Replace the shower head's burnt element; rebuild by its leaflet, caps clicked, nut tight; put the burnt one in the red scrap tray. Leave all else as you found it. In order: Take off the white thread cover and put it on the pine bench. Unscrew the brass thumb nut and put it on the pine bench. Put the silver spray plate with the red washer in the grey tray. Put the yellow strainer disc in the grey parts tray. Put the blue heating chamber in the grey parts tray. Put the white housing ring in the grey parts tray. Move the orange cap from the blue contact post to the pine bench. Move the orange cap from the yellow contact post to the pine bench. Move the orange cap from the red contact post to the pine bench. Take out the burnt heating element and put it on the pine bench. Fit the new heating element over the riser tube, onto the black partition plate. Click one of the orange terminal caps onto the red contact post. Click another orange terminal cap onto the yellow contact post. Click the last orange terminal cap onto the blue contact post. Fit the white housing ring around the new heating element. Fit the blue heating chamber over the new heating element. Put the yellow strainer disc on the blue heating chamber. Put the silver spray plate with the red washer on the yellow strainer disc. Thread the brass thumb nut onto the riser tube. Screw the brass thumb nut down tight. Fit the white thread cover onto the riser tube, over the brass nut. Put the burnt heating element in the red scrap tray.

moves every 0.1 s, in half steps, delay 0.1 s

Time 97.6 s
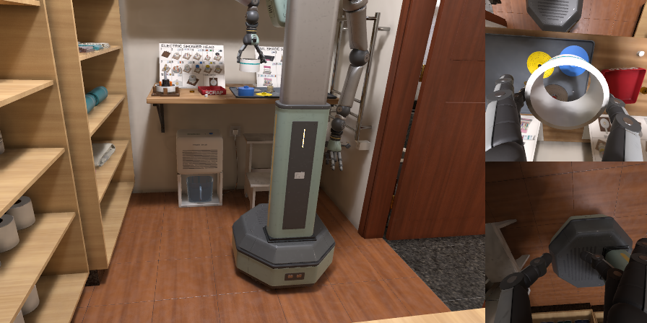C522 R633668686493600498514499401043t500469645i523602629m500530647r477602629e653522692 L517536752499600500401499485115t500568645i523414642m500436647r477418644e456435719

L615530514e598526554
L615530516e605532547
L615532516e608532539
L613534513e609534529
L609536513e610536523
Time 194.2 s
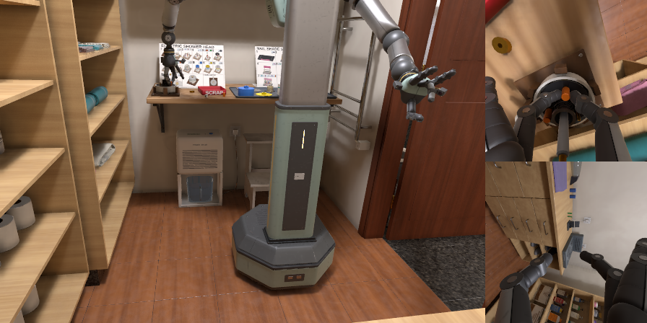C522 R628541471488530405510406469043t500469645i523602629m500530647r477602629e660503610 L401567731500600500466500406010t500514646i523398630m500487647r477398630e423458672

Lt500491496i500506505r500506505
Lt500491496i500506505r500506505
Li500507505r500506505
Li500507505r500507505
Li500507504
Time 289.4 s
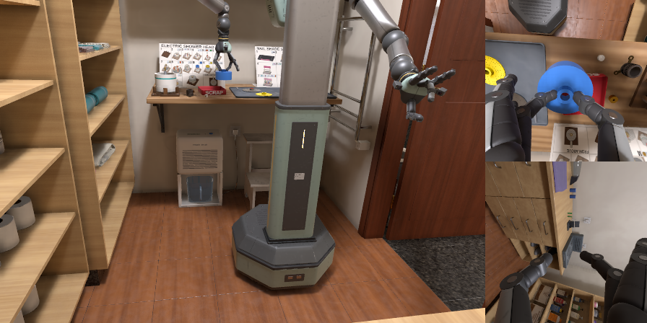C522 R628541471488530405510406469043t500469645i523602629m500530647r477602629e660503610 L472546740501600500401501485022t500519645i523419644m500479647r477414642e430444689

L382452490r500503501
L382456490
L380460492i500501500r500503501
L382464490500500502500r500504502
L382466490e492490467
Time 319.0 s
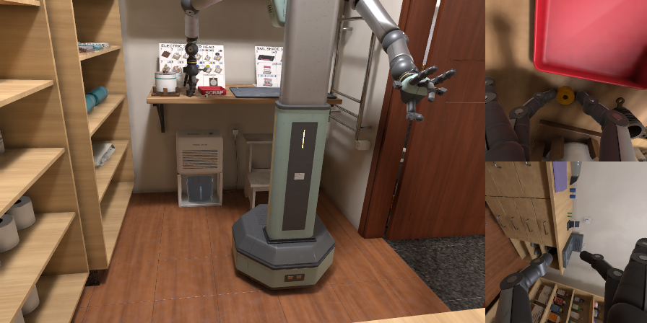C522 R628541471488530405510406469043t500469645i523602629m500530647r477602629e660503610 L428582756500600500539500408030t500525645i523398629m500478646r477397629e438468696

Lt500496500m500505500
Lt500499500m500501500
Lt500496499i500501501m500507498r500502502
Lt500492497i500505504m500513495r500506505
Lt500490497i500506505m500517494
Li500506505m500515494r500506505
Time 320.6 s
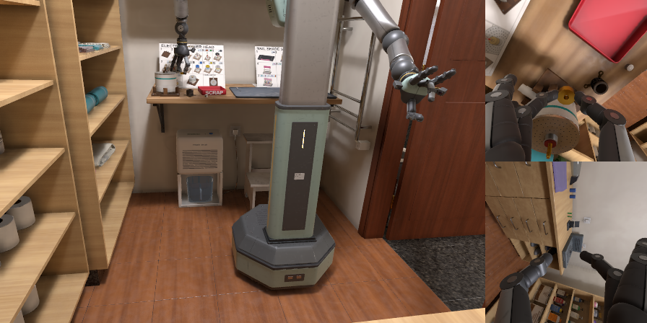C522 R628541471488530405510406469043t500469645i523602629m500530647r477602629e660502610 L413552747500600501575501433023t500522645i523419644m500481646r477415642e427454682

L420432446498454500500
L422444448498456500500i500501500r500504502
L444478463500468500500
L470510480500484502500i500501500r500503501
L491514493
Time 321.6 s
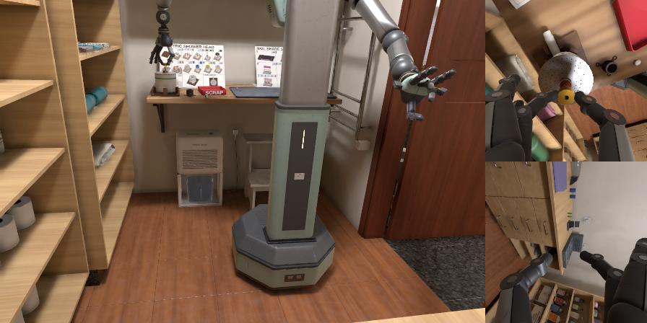C522 R628541471488530405510406469043t500469645i523602629m500530647r477602629e660503610 L394541734499600500594500466023t500522645i523423645m500481646r477422645e422450671

hold
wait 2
L502504502500498500500
L502512502500498498500
L502518500
L502520500
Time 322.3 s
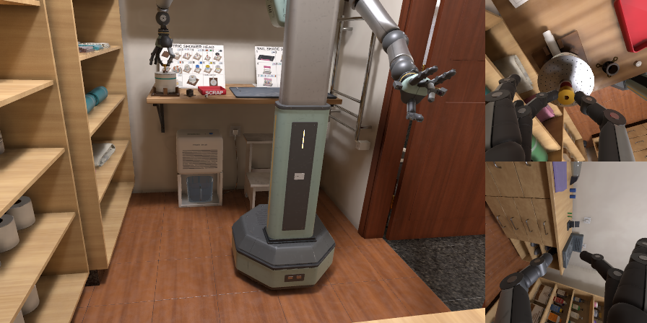C522 R628541471488530405510406469043t500469645i523602629m500530647r477602629e660503610 L393543734500600500594500467023t500522645i523423645m500481646r477422645e423450672

L502518500
L502516500
L502510500
hold
hold
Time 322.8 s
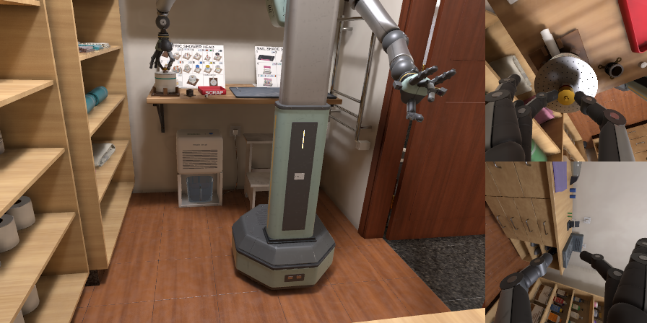C522 R628541471488530405510406469043t500469645i523602629m500530647r477602629e660503610 L393548734500600500594500467023t500522645i523423645m500481646r477422645e423452673

L502500498500544500500
L502500496500588500500
L500500496500602500500e498488504
L500500498500600500500
L500500498500604500500
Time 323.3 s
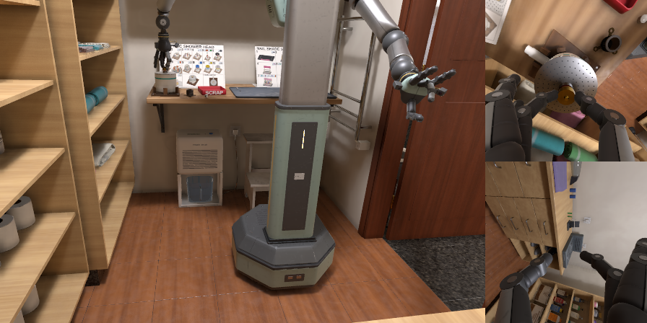C522 R628541471488530405510406469043t500469645i523602629m500530647r477602629e660503610 L393548734500600500549500413023t500522645i523423645m500482646r477422645e423450673

L500500498500604500500
L498500500500604500500
L498500502500602500500
L498500502500602502500e499490506
L498500502502602502500
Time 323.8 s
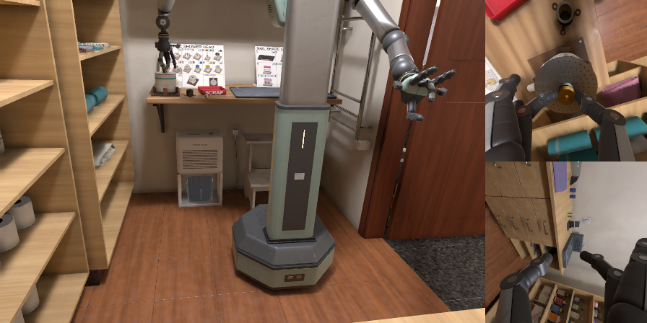C522 R629541471488530405510406469043t500469645i523602629m500530647r477602629e660503610 L394548734500600499463500407023t500522645i523423645m500481646r477422645e423449673

L498500502502602500500
L498500504500604500500
L500500504500604500500e501488508
L499500506500602500500
L499500506502604500500
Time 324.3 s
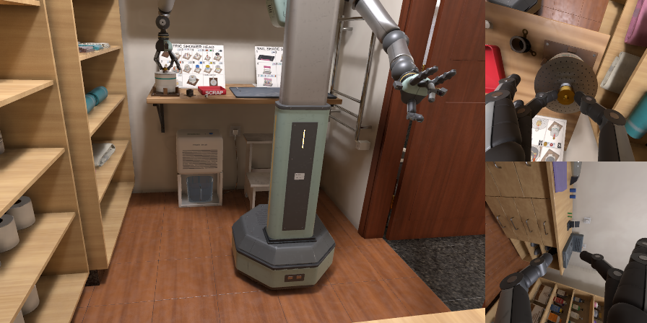C522 R629541471488530405510406469043t500469645i523602629m500530647r477602629e660503610 L393548733500600500402500479023t500521645i523423645m500481646r477422645e423447674

L501500506502604500500
L501500506500604500500
L503500506500602500500
L503498506502602500500
L505500507502604500500e500504498
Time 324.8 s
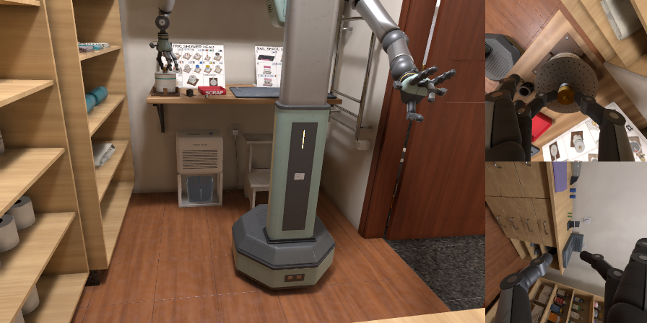C522 R628541471488530405510406469043t500469645i523602629m500530647r477602629e660503610 L393548734500600500428500570023t500521644i523423645m500481646r477422645e423445675

L505500507502604500500
L505500505500604500500
L505500505500604500500
L505498505500602500500e500502502
L508498503500602500500
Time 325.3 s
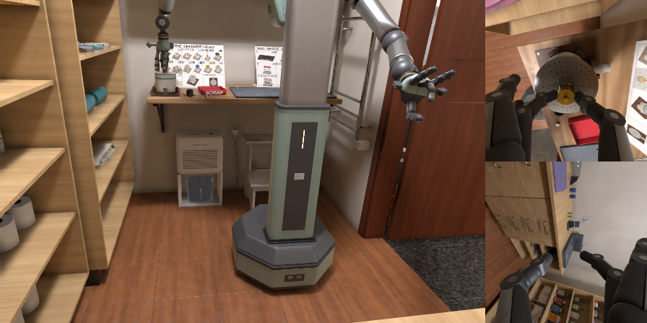C522 R628541471488530405510406469043t500469645i523602629m500530647r477602629e660503610 L393548734500600500518500598023t500521644i523423645m500481646r477422645e423444675

L506500503500598498500t500493497m500512496
L506500501500564498500t500498499m500504499
L506500501500528500500t500501500m500500501
L506500501500508500500m500499500
Lt500501500
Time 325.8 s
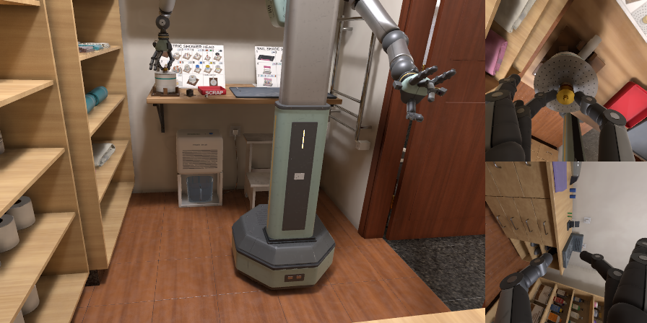C522 R628541471488530405510406469043t500469645i523602629m500530647r477602629e660503610 L393548734500600500571500571025t500522644i523423645m500479647r477422645e423444675

Lt500502500m500500499
Lt500504500m500498499
Lm500497499
hold
L502496500500476500500t500502500i500497499m500499500r500497499
L502498502500434500500i500487493r500487493
L500500500500404500500i500483491m500500501r500483491
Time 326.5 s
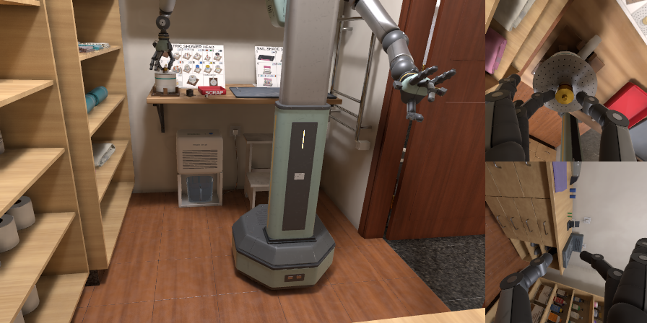C522 R628541471488530405510406469043t500469645i523602629m500530647r477602629e660503610 L394548734501600500565500576033t500526644i523422645m500475646r477422645e423444675

L500498500500394502500i500485491r500485491
L502498500500394502500t500501500i500489492r500490493
L502498500500394500500r500493494
L502498500500394500500i500493494r500494495
L502498502500392500500r500495496
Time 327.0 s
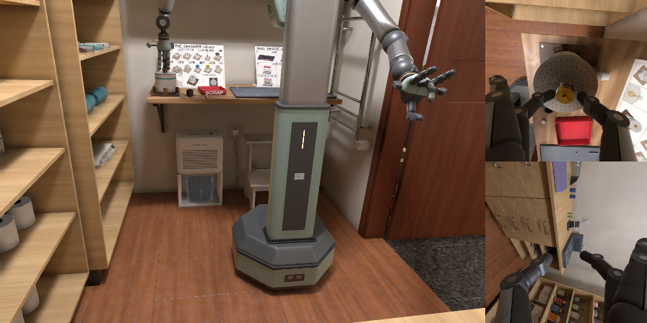C522 R628541471488530405510406469043t500469645i523602629m500530647r477602629e660503610 L393548734500600500475500597034t500527644i523406636m500475647r477403634e423447673

L500498500500394500500m500499500r500497497
L500498500498394500500i500495495
L502498500498394500500
L502500500500394502500r500496496
L500500500500392502500i500498498r500496496e500502500
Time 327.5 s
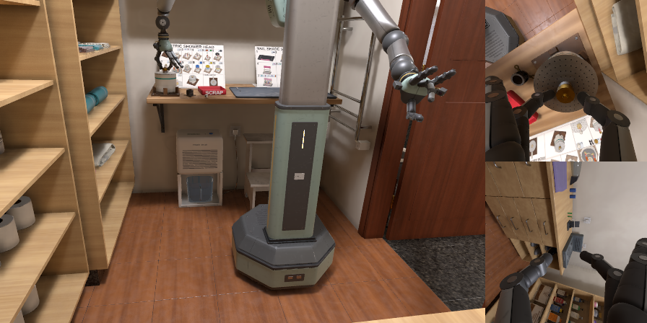C522 R628541471488530405510406469043t500469645i523602629m500530647r477602629e660503610 L393548734500600500405500530035t500527645i523402633m500474647r477401633e423450673

L502498498500396500500r500496496
L502496500500394500500i500495496r500496496
L502498498500396500500r500496496
L502498500500392500500r500496496
L502498500500394500500
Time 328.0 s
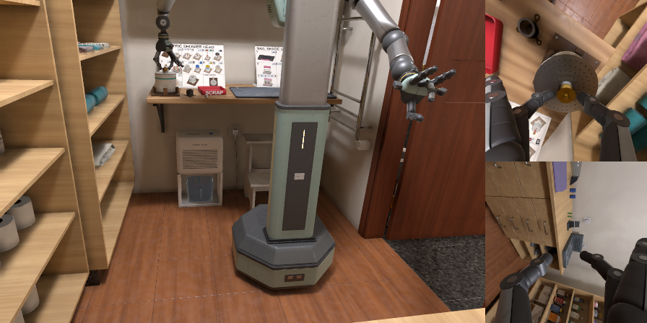C522 R628541471488530405510406469043t500469645i523602629m500530647r477602629e660503610 L393548734500600500431500427035t500527645i523400631m500474647r477402633e423452672

L502498498500394500500i500498498
L502498498500396500500
L502498500500394500500r500496496e500502502
L504500500500394500500i500498498
L504498500500396500500
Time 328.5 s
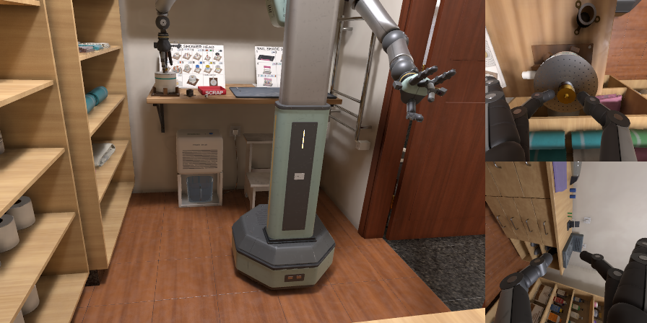C522 R628541471488530405510406469043t500469645i523602629m500530647r477602629e660503610 L393548734500600500516500401035t500527645i523399631m500474647r477402633e423454672

L504498500500396500500i500497497
L504498500500394500500t500497501i500498498m500504500
L502498500500394500500t500496501m500505500
L502498500500416500500t500496500m500505500
L502500500500458500500t500495500m500505500
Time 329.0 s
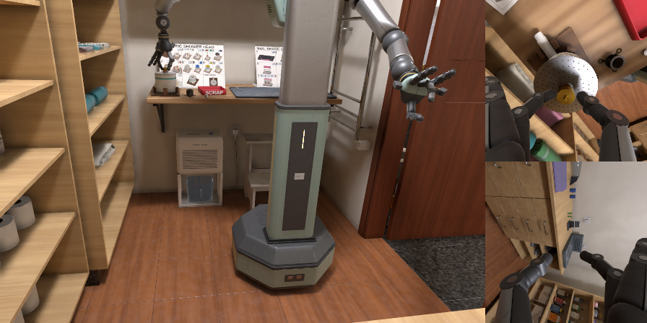C522 R628541471488530405510406469043t500469645i523602629m500530647r477602629e660503610 L393548734500600500592500462031t500525645i523400631m500477647r477402633e423456672

L502498502500510500500t500494500m500505500
L502498500500564500500m500501500e500490502
L502498500500596500500t500497499i500498498m500506498r500496496
L502498500500606500500t500493497i500501500m500513495r500499499
L500500500500606500500t500490496i500504503m500519493r500502502
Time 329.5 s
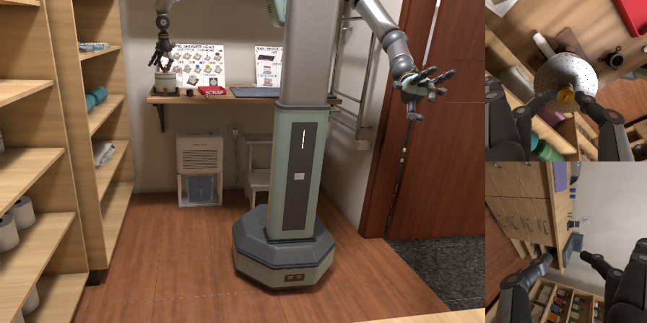C522 R628541471488530405510406469043t500469645i523602629m500530647r477602629e660503610 L393548734500600500581500441026t500522646i523400632m500478647r477402633e423455672

L500498500500606500500i500506505m500517494r500505504
L502498500500606500500t500489496i500505504m500517494r500505504
L500498500500608500500i500503502r500505504
L500498500500606500500i500503502r500504503e500486504
L500498502502606500500
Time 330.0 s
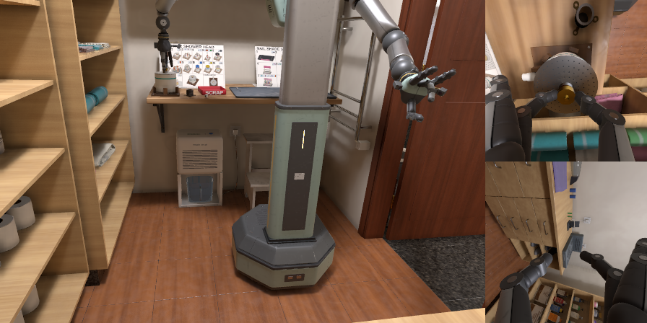C522 R628541471488530405510406469043t500469645i523602629m500530647r477602629e660503610 L393548734500600499493499400023t500522645i523409638m500480646r477408638e423454672

L500498502502604500500i500503502r500502501
L500498502500606500500
L500498504500608500500
L502498504500606500500r500503502
L502498504502606500500r500504503
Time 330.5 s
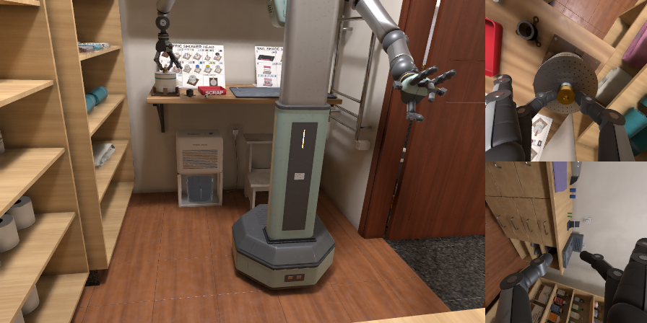C522 R628541471488530405510406469043t500469645i523602629m500530647r477602629e660503610 L393548734500600500412500453023t500521645i523412641m500480647r477411640e423452673

L502498504502606500500
L502498504502606500500r500501500e500484504
L504498504500608500500r500497498
L504498504500608502500
L504498504502606500500
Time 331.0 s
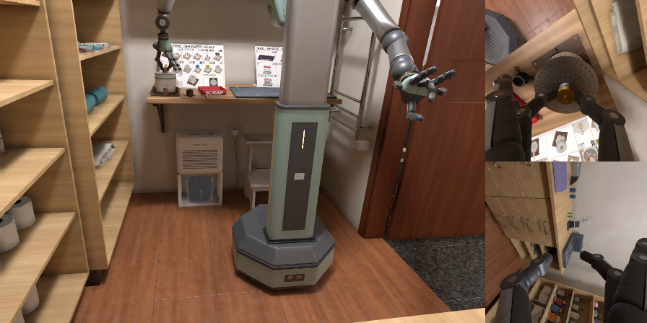C522 R628541471488530405510406469043t500469645i523602629m500530647r477602629e660503610 L393548734500600500419500559023t500521645i523413641m500480647r477415643e423448674

L504498504502604500500
L504498504500606500500
L505498505500606500500
L506498503502606500500
L504498502502606500500
